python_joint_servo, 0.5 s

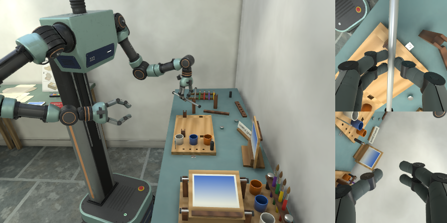R joints -55 62 135 -156 -12 159, 345 -182 310, 70 69 -19, -23 47 85, 26, tips 0 -22 146, 12 21 147, -12 21 147. L joints 11 16 97 17 -112 -121, 455 316 155, -6 -2 -100, 55 84 -5, 6, tips 0 12 145, 12 -11 146, -12 -11 147. Torso joints 865. Base. Camera 843 -909 767, -34 81 -48, 93 36 -6
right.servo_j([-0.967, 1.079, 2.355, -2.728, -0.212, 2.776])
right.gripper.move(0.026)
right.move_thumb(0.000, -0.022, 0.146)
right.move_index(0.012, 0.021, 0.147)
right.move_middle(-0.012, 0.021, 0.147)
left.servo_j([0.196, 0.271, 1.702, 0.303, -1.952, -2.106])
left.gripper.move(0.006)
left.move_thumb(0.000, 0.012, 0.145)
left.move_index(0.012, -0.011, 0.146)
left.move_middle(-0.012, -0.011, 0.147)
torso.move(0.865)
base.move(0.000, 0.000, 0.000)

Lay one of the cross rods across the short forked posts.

right.servo_j([-0.968, 1.079, 2.355, -2.728, -0.214, 2.775])
left.servo_j([0.280, -0.013, 1.505, 0.027, -1.910, -2.672])
left.gripper.move(0.000)
left.move_thumb(0.000, -0.009, 0.135)
left.move_index(0.012, 0.005, 0.139)
left.move_middle(-0.012, 0.006, 0.139)
